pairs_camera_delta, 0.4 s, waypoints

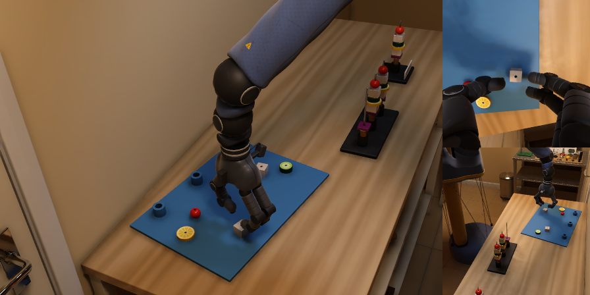R 44 154 1223, 8 81 58, 67 39 -64, 38, tips 0 -31 159, 15 30 160, -15 29 160. Base. Camera 897, -8 -81 -58

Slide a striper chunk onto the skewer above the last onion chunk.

position x=+3 y=+33 z=+25 rotation rx=+0.0 ry=-0.8 rz=-0.1 grip=-1 thumb thumb_x=+0 thumb_y=+0 thumb_z=+0 index index_x=+0 index_y=+0 index_z=+0 middle middle_x=+0 middle_y=+0 middle_z=+0 | base forward=+0 left=+0 turn_left=+0.0
